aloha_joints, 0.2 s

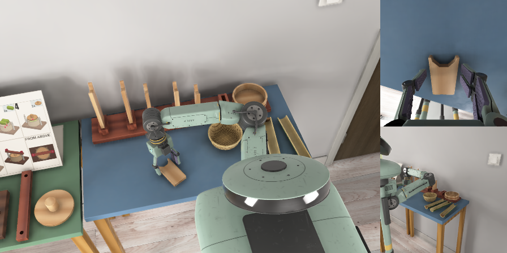R joints 22 109 -83 107 -59 98 59, 562 238 30, -19 -10 -98, 48 -88 0, 75. Torso joints 618. Base. Camera -281 249 1341, 61 -8 -79, -19 -98 -5
[0.382, 1.899, -1.442, 1.869, -1.038, 1.704, 1.023, 0.62, 0.618, 0.000, 0.000, 0.000]

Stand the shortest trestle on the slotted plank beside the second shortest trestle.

[0.382, 1.895, -1.448, 1.874, -1.044, 1.697, 1.024, 0.45, 0.618, 0.000, 0.000, 0.000]
